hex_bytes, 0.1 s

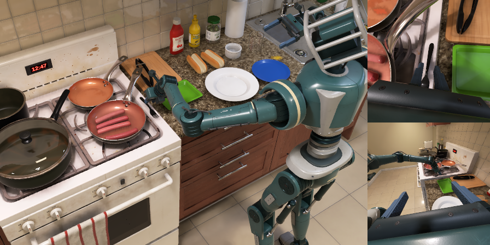R 409 1008 1583, -87 31 -39, -45 -16 88, 110. L -133 1293 1481, -42 82 39, 85 21 48, 26. Camera 2272, 1 69 72, 100 -2 0

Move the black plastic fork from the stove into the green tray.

8008008008008008000007E780785F7F480380FC32
